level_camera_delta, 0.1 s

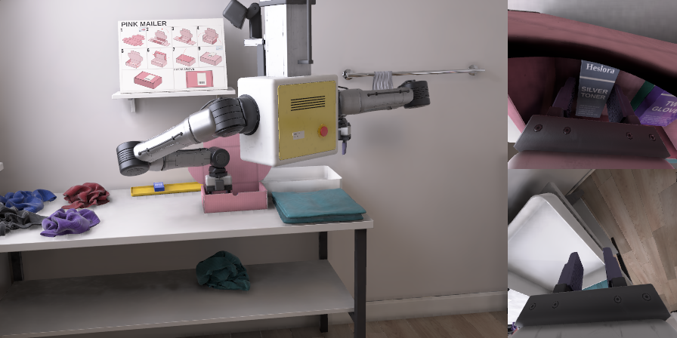R 344 447 2412, 0 100 -1, 94 0 -33, 34. L -145 572 2103, 1 100 0, 99 -1 14, 51. Base. Camera 591, -1 21 98, 100 3 0

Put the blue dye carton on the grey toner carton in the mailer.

R500500500 L500496500 B500500500
